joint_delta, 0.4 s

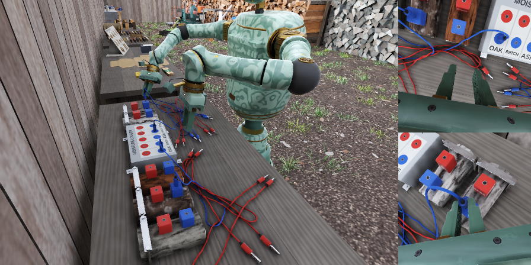R joints 91 52 -107 98 93 -37 10, 557 -200 127, 43 45 -78, 73 -68 1, 12. L joints 87 63 -80 105 113 -105 75, 487 335 206, 17 1 -99, 0 -100 -1, 28. Torso joints 383. Base. Camera 675 979 578, -29 -81 -51, -94 33 0

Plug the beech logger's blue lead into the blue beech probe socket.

R478489499481489516490488 L500498500496500500498500 B500500500
